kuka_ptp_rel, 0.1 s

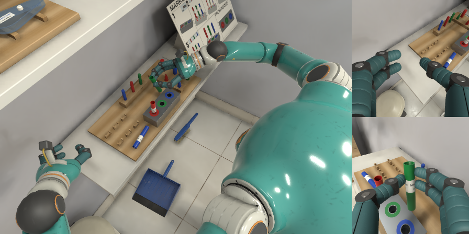R joints 66 54 -32 122 -120 40 -87, 542 2 148, 48 82 -32, 88 -46 13, 11, tips 0 -15 145, 12 13 146, -12 13 147. L joints -9 83 56 121 -76 56 -99, 474 372 223, 70 -43 -57, -54 -84 -2, 29, tips 0 24 145, 12 -23 146, -12 -22 146. Torso joints 378. Base. Camera 64 391 790, 40 -41 -82, -73 -69 -2

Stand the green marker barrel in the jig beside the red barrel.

R: PTP_REL {A1 -4.97, A2 -2.97, A3 1.29, A4 1.30, A5 -3.62, A6 -4.57, A7 0.62}
R: GRIP(0.0)
L: GRIP(29.0)
